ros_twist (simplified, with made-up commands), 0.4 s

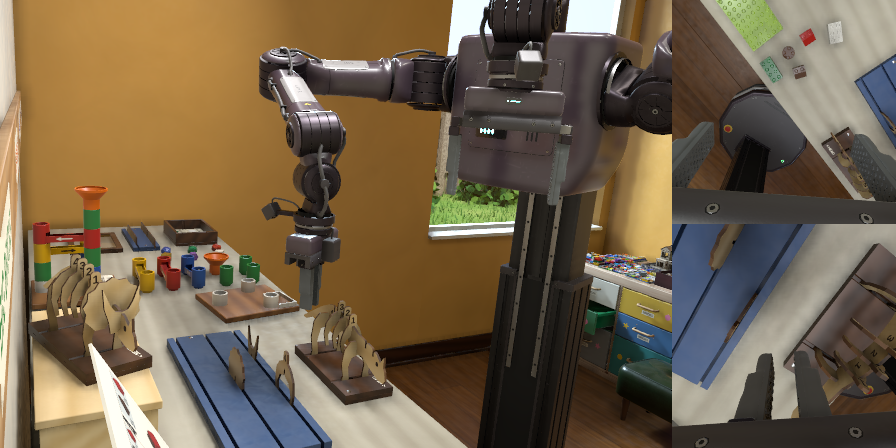R 428 -179 166, 0 0 -100, -94 -35 0, 16. L 442 158 413, 0 0 -100, 50 -87 0, 110. Camera 1110 506 512, -71 -67 -21, -69 72 7

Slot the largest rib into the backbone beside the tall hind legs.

right_twist: {linear: {x: 0.100, y: 0.020, z: -0.046}, angular: {x: -0.01, y: -0.01, z: -0.72}}
right_gripper: {position: 0.016}
left_twist: {linear: {x: 0.000, y: 0.000, z: 0.000}, angular: {x: 0.00, y: 0.00, z: 0.00}}
left_gripper: {position: 0.110}
